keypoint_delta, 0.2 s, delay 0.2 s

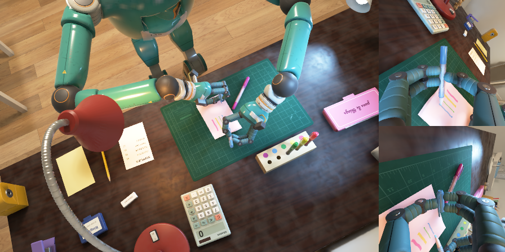R 25 841 426, 73 67 17, 65 -75 15, 5, tips 0 -13 128, 12 9 130, -12 9 130. L 36 817 262, -68 55 -48, -73 -54 41, 4, tips 0 12 129, 12 -9 130, -12 -9 130. Base. Camera 1619, -11 93 35, 99 11 0

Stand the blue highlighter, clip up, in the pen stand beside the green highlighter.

R492476495503496504496504502t500515490i500486491m500486491 L493482504507529529501529543t500485490i500515488m500514492 B500500500
